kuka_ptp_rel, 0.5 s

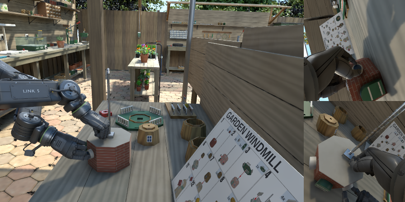R joints 83 11 -94 57 55 -57 58, 691 -37 100, 2 3 -100, 100 1 2, 0, tips 29 55 83, 18 36 53, 4 34 54, -8 32 49, -19 32 46. L joints 64 -5 -86 60 0 -67 19, 645 -74 65, 59 58 -56, -70 72 1, 8, tips 14 -25 104, 13 -54 105, 6 -38 54, -9 -35 48, -18 -34 44. Torso joints 638. Base. Camera 859 -688 462, 0 95 -31, 100 1 4

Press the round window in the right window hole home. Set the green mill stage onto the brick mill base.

R: PTP_REL {A1 0.00, A2 0.20, A3 0.02, A4 0.20, A5 0.01, A6 0.04, A7 0.01}
L: PTP_REL {A1 -1.09, A2 -2.84, A3 -0.28, A4 0.83, A5 -1.29, A6 -3.64, A7 0.69}
L: GRIP(14.3)
L: SET_thumb({thumb_x -0.9, thumb_y 9.1, thumb_z 2.1})
L: SET_index({index_x -1.3, index_y -10.9, index_z 2.7})
L: SET_middle({middle_x -1.0, middle_y 0.6, middle_z 5.8})
L: SET_ring({ring_x 0.1, ring_y 0.3, ring_z 3.2})
L: SET_little({little_x -0.3, little_y 0.4, little_z 3.7})
SET_base({forward 0.1, left 0.1, turn_left 0.05})
